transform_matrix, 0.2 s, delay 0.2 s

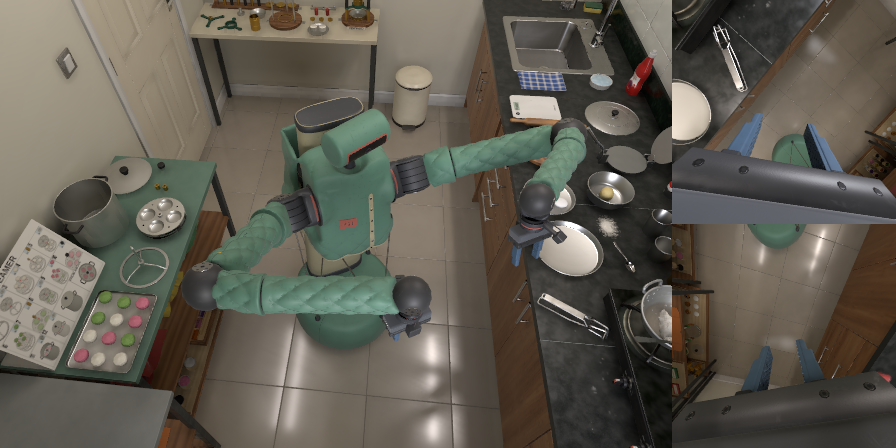R 678 -103 1135, 0 0 -100, 0 100 0, 34. L 603 328 1137, 26 0 -97, 0 -100 0, 58. Base. Camera 1083 -429 2274, -56 21 -80, 37 93 -2
right matrix: -1.000 -0.001 -0.003 0.678 -0.001 1.000 0.004 -0.103 0.003 0.004 -1.000 1.135; gripper: 0.034
left matrix: 0.967 -0.003 0.255 0.603 -0.002 -1.000 -0.001 0.328 0.255 0.000 -0.967 1.137; gripper: 0.058
base: 0.000 0.000 0.000

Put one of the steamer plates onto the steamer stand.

right matrix: -1.000 -0.001 -0.002 0.677 -0.001 1.000 0.005 -0.104 0.002 0.005 -1.000 1.135
left matrix: 0.967 -0.002 0.255 0.603 -0.002 -1.000 0.000 0.327 0.255 0.000 -0.967 1.137
base: 0.011 -0.004 -0.148
